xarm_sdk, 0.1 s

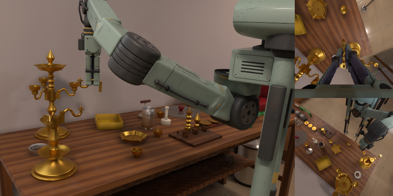R 675 112 288, -1 2 -100, -66 75 2, 7. Base. Camera 42 813 467, 49 -84 -24, -85 -52 6
arm.set_servo_cartesian([674.7, 111.6, 287.6, 178.9, 0.2, -138.6])
arm.set_gripper_position(47)
base.move(0.0, 0.0, 0.0)

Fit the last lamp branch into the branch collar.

arm.set_servo_cartesian([696.3, 151.0, 279.6, 178.5, 0.8, -148.1])
arm.set_gripper_position(0)
base.move(-0.1, 0.0, 0.0)
